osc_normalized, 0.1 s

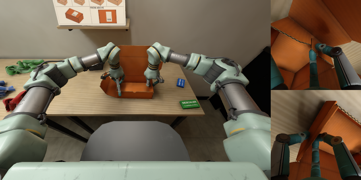R 534 -101 57, 0 1 -100, 2 100 1, 6, tips 0 -23 143, 5 1 142, -4 1 142. L 555 118 55, 6 -1 -100, 33 94 2, 71, tips 0 6 147, 98 -57 126, -1 -10 136. Base. Head 0 50. Camera 102 0 521, 64 0 -77, 0 -100 0

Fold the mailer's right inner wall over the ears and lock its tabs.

[0.001, 0.000, -0.003, 0.000, 0.000, 0.000, 0.66, 0.000, 0.000, 0.000, 0.000, 0.000, 0.000, 0.000, 0.000, 0.000, 0.001, -0.002, 0.015, -0.003, 0.047, 0.001, 0.02, 0.000, 0.009, 0.000, 0.000, 0.000, 0.000, -0.008, -0.003, 0.005, 0.000, 0.000, 0.000, 0.000, 0.000]
